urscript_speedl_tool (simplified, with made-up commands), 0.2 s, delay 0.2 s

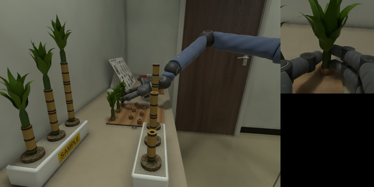R -99 284 832, -90 41 13, 14 0 99, 11, tips 0 -19 176, 15 13 178, -15 15 178. Base. Camera 344, 0 29 96, 100 -1 0

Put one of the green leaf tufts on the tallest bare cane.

speedl(in_tool([0.138, -0.033, -0.144, 0.05, 0.00, -0.02]), a=5)
rq_move(255)
set_thumb([0.000, 0.000, 0.000])
set_index([0.000, 0.000, 0.000])
set_middle([0.000, 0.000, 0.000])
set_base([0.000, 0.000, 0.00])
